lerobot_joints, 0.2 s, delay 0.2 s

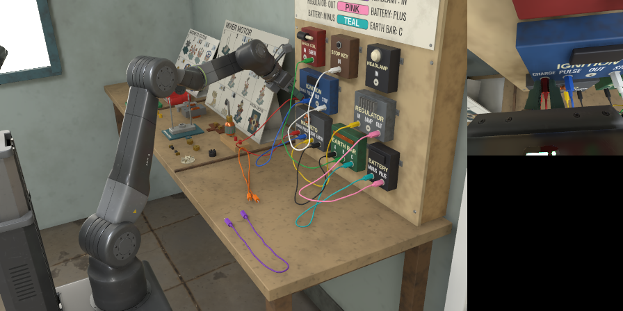R joints -28 37 52 -25 53 36, 756 218 1040, 70 0 -71, 0 -100 0, 13. Torso joints 261. Base. Camera -46 -1096 1541, 36 83 -42, 91 -42 -6
{"j1.pos": -27.8, "j2.pos": 36.8, "j3.pos": 52.2, "j4.pos": -24.7, "j5.pos": 52.5, "j6.pos": 36.2, "grip.pos": 12, "t1.pos": 261.0, "forward.pos": 0.0, "left.pos": 0.0, "turn_left.pos": 0.0}

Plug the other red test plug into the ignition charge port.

{"j1.pos": -27.3, "j2.pos": 38.6, "j3.pos": 49.7, "j4.pos": -24.4, "j5.pos": 52.4, "j6.pos": 35.3, "grip.pos": 0, "t1.pos": 261.1, "forward.pos": -0.1, "left.pos": 0.0, "turn_left.pos": 0.0}
